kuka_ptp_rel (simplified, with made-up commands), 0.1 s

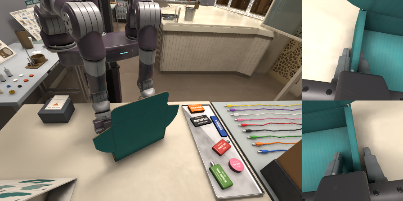R joints -15 57 36 97 17 -42 -2, 444 -127 28, 53 -5 -84, 2 -100 7, 42. L joints -18 53 43 90 19 -38 0, 446 109 27, 53 4 -85, 1 -100 -3, 15. Torso joints 824. Base. Camera 819 -176 581, -65 42 -64, 50 86 6

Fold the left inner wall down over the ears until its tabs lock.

L: PTP_REL {A1 -0.03, A2 -0.03, A3 0.01, A4 0.01, A5 0.05, A6 0.01, A7 -0.02}
L: GRIP(11.9)
